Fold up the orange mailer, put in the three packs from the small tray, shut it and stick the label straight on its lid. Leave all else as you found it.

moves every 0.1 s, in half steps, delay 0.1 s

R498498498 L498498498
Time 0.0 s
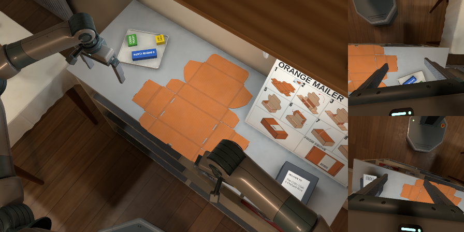C567 R513759301500600500413500549128e568706239 L414767406500600500412500548128e337710371

B502505496
B506517487
B512531476
B517542467
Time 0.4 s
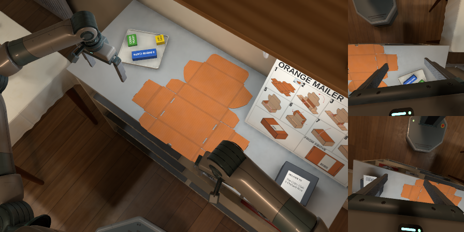C567 R511759302500600500415499552128e564706238 L417766410500600500414500552128e337710379

B519545465
B517541468
B512530476
B505515487
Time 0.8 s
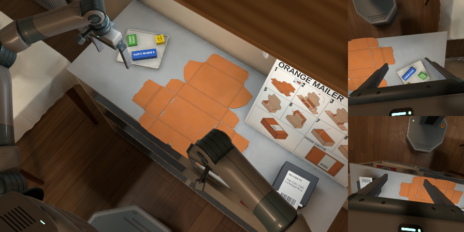C567 R506759308500600499419500559128e555706239 L420768424500600499419501559128e340711396

R504498489
hold
hold
hold
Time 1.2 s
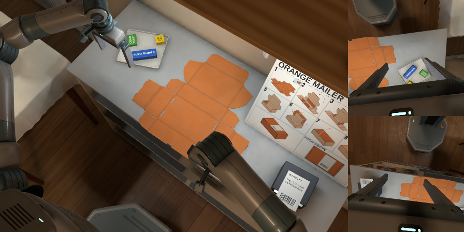C567 R506759306500600500420500560128e552706237 L423766423500600500420500560128e341710400

hold
hold
hold
L501496496
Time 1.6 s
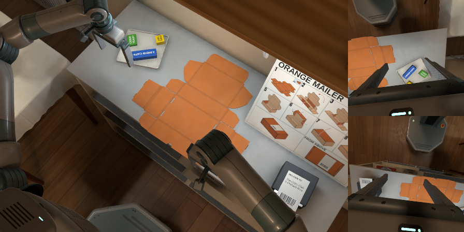C567 R506759308500600500420500560128e552706238 L422767424500600500420500560128e341710400

hold
hold
hold
hold
R498506498e500510502 L498506498e506510501
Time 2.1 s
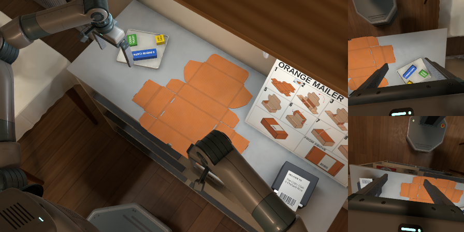C567 R506759307500600500420500560128e552706238 L422767424500600500420500560128e341710400

R498522498e500526502 L498520498e506524501
R498540498e500544502 L498538498e506542501
R500550498e501554504 L500550498e506554501
R500550498e501554504 L500550498e506554501
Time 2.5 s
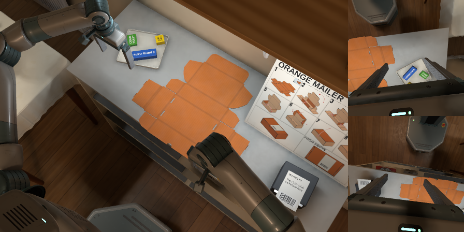C567 R506764307500600500420500560128e552710238 L422772424500600500420500560128e341714400

R498540498e500544502 L498540498e506544501
R498522498 L498522498
hold
hold
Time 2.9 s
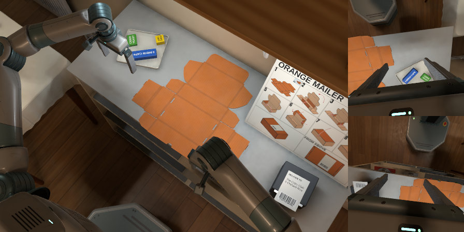C567 R506771307500600500420500560128e552718238 L422779424500600500420500560128e341722400

hold
hold
hold
R486508509503512507500 L522504484502514492500
R472518519505526513460 L545508468503528486460
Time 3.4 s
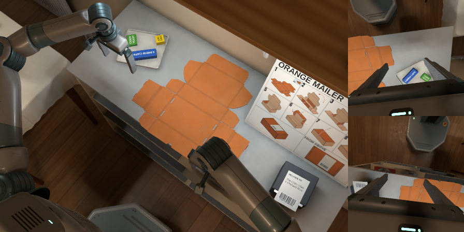C567 R506771307500600500420500560128e552718238 L422779424500600500420500560128e341722400

R462526527509536518460 L562512455504538480460
R462528527509536518460 L566512454502540478460
R462528527508536520460 L566512454502540478460
R460526527508536520460 L566514454502540478460
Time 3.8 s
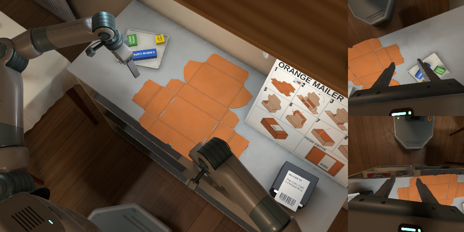C567 R500776312490599505435489575058e553721239 L433781417512599500436507576064e342725401

R460526529510538520460 L566514454504540478460e515520505
R462526529511538518467 L566514454502540478461e517522506
R462528527508536520500 L566512454502542478500e522520504
R462528527508536520500 L566512454502542478500
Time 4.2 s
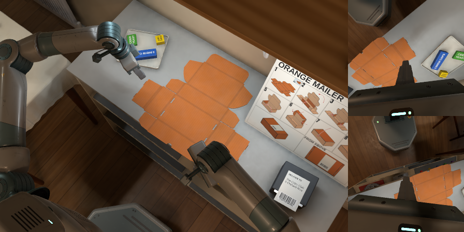C567 R493781318481597514456478587000e554725239 L445784409524597498458512590000e344728402

R460528529508536520500e504524499 L566512456504540478500
R460526529511538518500 L566512456504540478500
R460526527511536518500 L564514454502540478500
R462528527510536520500 L564514454502540478500
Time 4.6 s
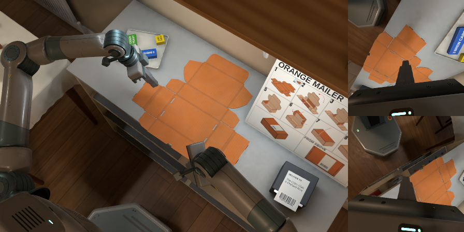C567 R485787324473593526483469594000e555730239 L459787400536593491488514598000e350734403

R462528527508536520500 L566514454502540478500
R462528527508538520500 L566514456502540478500
R462528527509538518500 L566512456502540478500e538534502
R462530527511536518500 L564514456502540478500
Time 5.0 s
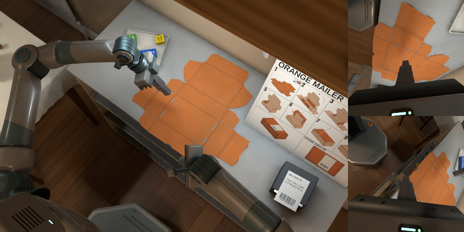C567 R479791328470588536506464593000e555734240 L470789393544588483512513598000e355739403

R462532527511536518500 L564518454504540478500
R462534525510536520500 L564526456504540478500
R464532525508538520500 L562530457504540478500
R464534525508538520500 L559534461502538478500
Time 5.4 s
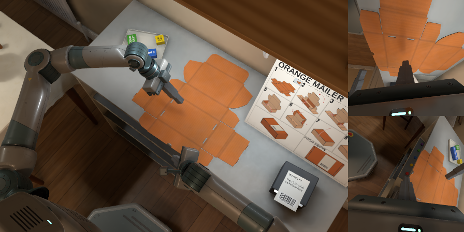C567 R473798333469582548531461587000e555741242 L481793386549583473538508592000e362746403

R462538525509534518500e492560531 L557544460502536480500
R464538525509530516500e489562535 L554548464502532482500e551552488
R474526517506520511500 L536536475502520488500
L517514487
